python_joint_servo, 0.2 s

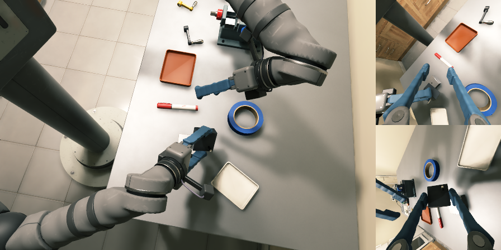R joints 53 15 -50 86 -129 79 18, 599 102 103, 15 74 -65, 23 -67 -71, 59. L joints 96 25 -105 50 -115 152 108, 548 216 178, -61 -17 -77, 43 75 -51, 50. Camera 629 -73 748, -13 29 -95, 86 51 4
right.servo_j([0.933, 0.263, -0.878, 1.500, -2.258, 1.376, 0.313])
right.gripper.move(0.059)
left.servo_j([1.681, 0.428, -1.830, 0.869, -2.002, 2.654, 1.887])
left.gripper.move(0.050)

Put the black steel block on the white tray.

right.servo_j([1.049, 0.242, -1.008, 1.507, -2.544, 1.422, 0.546])
right.gripper.move(0.049)
left.servo_j([1.681, 0.430, -1.827, 0.873, -2.002, 2.652, 1.891])
